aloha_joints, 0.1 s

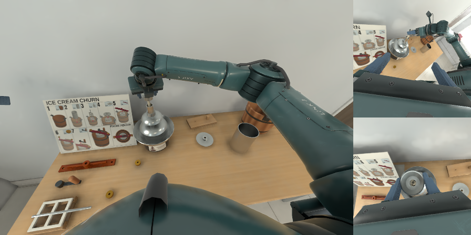R joints 91 10 -84 89 -123 82 68, 556 54 1136, 59 12 -80, 20 -98 -1, 54. L joints -1 66 46 118 -57 87 -2, 351 329 1273, 45 -76 -46, -68 -63 38, 110. Torso joints 481. Base. Head -8 44. Camera 111 -11 1413, 71 -10 -69, -14 -99 0
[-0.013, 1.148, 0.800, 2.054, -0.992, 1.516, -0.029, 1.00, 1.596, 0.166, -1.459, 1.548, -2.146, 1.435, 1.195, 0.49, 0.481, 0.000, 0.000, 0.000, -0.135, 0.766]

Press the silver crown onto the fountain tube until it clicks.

[-0.012, 1.147, 0.800, 2.054, -0.992, 1.516, -0.028, 1.00, 1.591, 0.165, -1.463, 1.547, -2.152, 1.430, 1.197, 0.40, 0.481, 0.000, 0.000, 0.000, -0.135, 0.766]
